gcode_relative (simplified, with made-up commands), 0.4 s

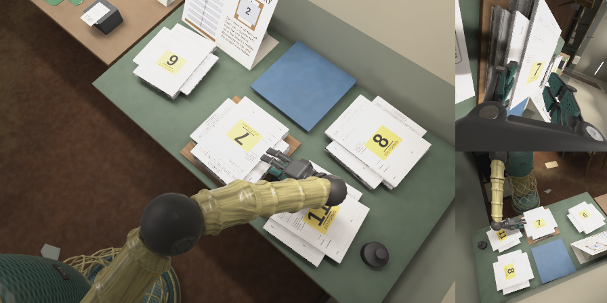R 874 -235 149, -1 84 -54, -1 54 84, 60. Base. Camera 568 -405 1160, 22 28 -93, 67 -74 -7

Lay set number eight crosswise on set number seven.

G91 G1 X0.0 Y1.4 Z-0.6
